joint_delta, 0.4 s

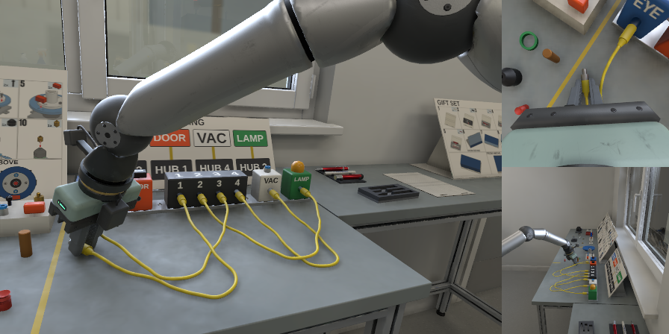R joints 44 62 7 59 -18 35 23, 618 -520 16, 27 -34 -90, -78 -62 0, 13. Torso joints 455. Camera 573 4 296, -39 -88 -27, -92 38 9

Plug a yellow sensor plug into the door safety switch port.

R495471484514514504570487 T501
